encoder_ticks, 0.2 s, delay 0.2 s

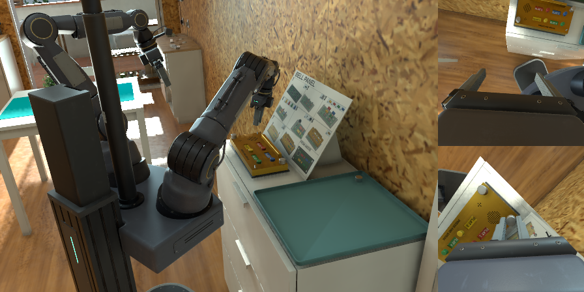R joints -16 66 6 45 -13 75 -81, 622 8 903, -5 20 -98, 97 23 0, 22. L joints 1 -16 13 111 -11 71 -19, 336 213 1123, 27 -15 -95, -50 -86 0, 110. Torso joints 487. Base. Camera -556 -875 1493, 66 62 -43, 66 -75 -7
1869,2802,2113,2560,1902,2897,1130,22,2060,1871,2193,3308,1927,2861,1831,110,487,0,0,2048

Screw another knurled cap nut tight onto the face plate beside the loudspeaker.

1885,2819,2114,2585,1898,2853,1117,0,2060,1871,2193,3308,1927,2861,1831,110,487,0,0,2048
